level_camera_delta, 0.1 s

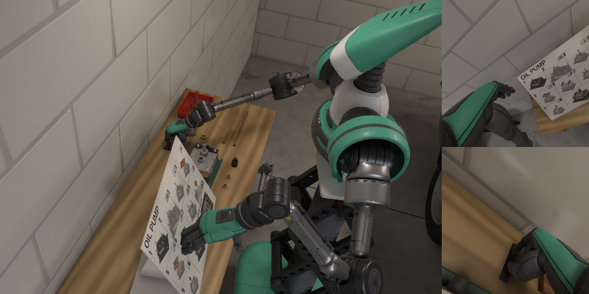R -60 1111 1215, 0 100 0, -97 0 26, 6, tips 15 32 124, 15 62 125, 6 44 73, -10 40 64, -21 39 58. L 68 790 554, 0 100 0, 100 0 -9, 96, tips 15 12 123, 21 -106 124, 4 -106 125, -13 -107 122, -28 -104 102. Base. Camera 1132, 7 67 74, 99 -11 0

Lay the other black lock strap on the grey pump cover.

R500497500500500500494t501514496i502488497m500500497r500500497l501501498 L500500500
